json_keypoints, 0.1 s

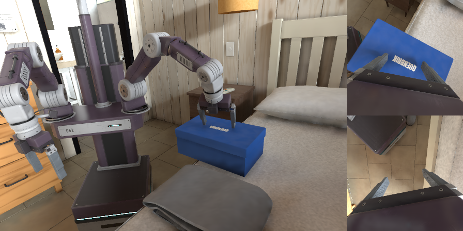R 470 -66 639, -7 7 -100, 51 86 2, 110. L 292 545 660, -38 22 -90, 50 87 0, 109. Camera 1081 320 1025, -93 5 -37, 9 99 -8
{"right": {"points": [479.0, -74.6, 758.2, 437.4, -122.3, 637.3, 503.4, -10.4, 640.3]}, "left": {"points": [337.9, 519.4, 768.4, 324.7, 601.4, 660.3, 260.2, 489.4, 660.5]}}

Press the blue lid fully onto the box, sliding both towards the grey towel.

{"right": {"points": [471.3, -31.0, 753.0, 404.0, -52.0, 636.2, 488.8, 46.3, 641.9]}, "left": {"points": [324.1, 534.0, 787.2, 307.0, 610.0, 675.2, 260.5, 489.0, 675.3]}}
